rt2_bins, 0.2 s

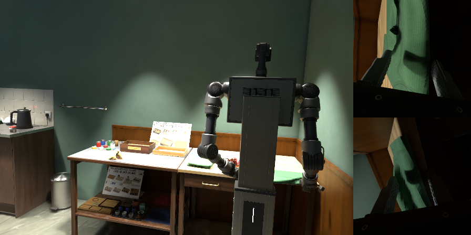R 345 -363 805, 94 -15 -31, -30 5 -95, 46. L 332 -3 802, 75 -57 -34, -27 20 -94, 63. Base. Camera -1485 81 1423, 96 26 -12, 27 -96 3

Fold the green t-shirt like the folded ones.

0 128 128 130 128 128 128 158 127 129 131 128 128 128 129 128 128 128
